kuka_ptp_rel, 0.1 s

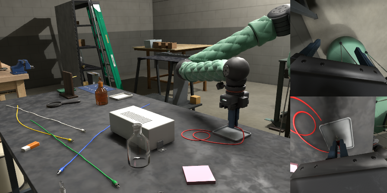R joints 59 32 -74 117 -114 101 -19, 613 -17 896, -1 0 -100, -99 -15 0, 9. L joints -33 4 -11 121 1 -80 1, 326 157 536, 12 -8 -99, -18 -98 6, 110. Torso joints 720. Camera 1276 618 1255, -41 -87 -27, -90 44 -4

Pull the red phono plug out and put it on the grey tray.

R: PTP_REL {A1 -0.34, A2 0.04, A3 -0.33, A4 -0.32, A5 -0.51, A6 -0.49, A7 -0.25}
R: GRIP(0.4)
